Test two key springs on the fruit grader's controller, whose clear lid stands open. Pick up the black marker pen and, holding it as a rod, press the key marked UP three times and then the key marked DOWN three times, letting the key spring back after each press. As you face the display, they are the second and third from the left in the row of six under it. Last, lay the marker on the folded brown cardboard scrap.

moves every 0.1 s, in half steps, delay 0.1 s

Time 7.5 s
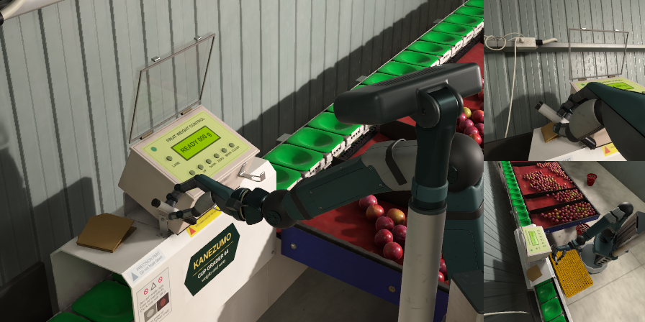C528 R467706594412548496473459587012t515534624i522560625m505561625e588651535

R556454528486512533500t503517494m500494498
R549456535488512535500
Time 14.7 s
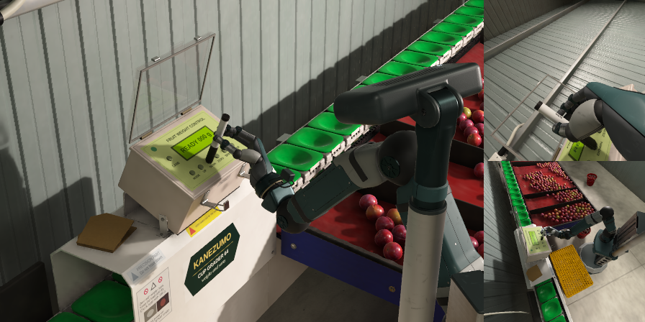C528 R489687638413451506517482597012t515534624i522560625m504560624e573661559

R507484496
R507484496
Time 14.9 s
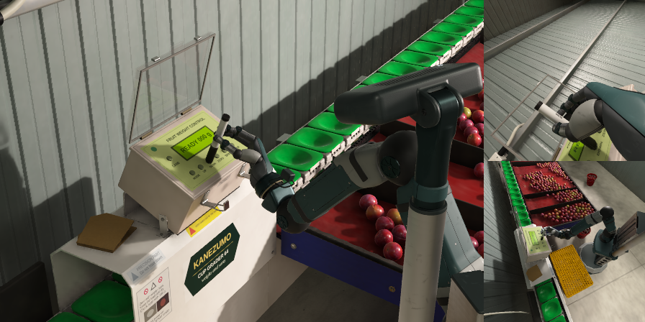C528 R489687638413451506517482597012t515534624i522560625m504560624e573661559

hold
hold
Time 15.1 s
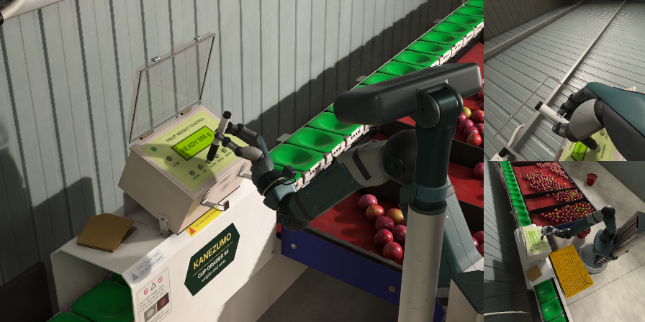C528 R490685637413451507517482597012t515534624i522560625m504560624e574660557

hold
R500492494499504490500
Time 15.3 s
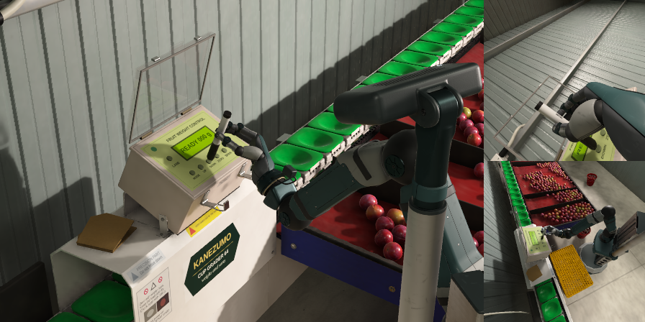C528 R490685637413451507517483597012t515534624i522560625m504560624e574660557

R498486489499506480500
R490480477499506472500
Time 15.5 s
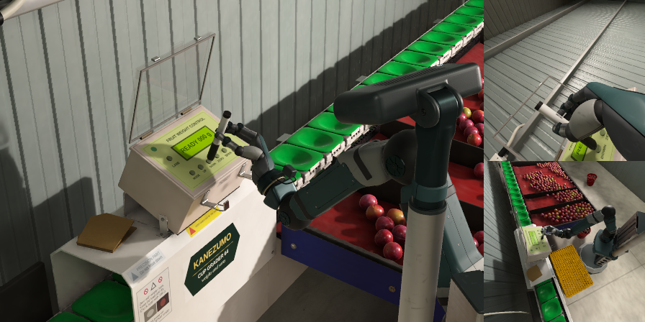C528 R490685637412454508518482597012t515534624i522560625m504560624e575659556

R478480466500504463500
R466480455500502460500
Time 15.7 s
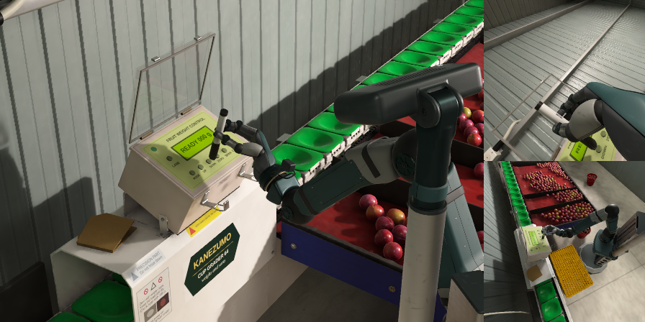C528 R489683635408463510518481597012t515534624i522560625m504560624e579657552

R457480447501498459500
R450484446503494460500
